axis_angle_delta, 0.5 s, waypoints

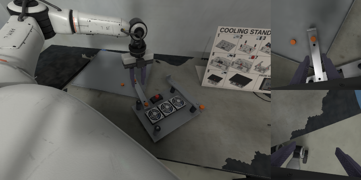R 392 -295 167, 0 0 -100, 0 -100 0, 128. L 463 296 54, -2 -5 -100, 83 -55 1, 40. Base. Head 39 49. Camera 131 49 473, 51 41 -75, 62 -78 0

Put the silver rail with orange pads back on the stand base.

right position: 0.0 0.0 0.0
left position: 0.1 0.1 -3.0; rotation: -0.87 -0.07 -0.49 0.7; gripper: 0.0
base: 0.0 0.0 0.0
head: -0.1 0.0
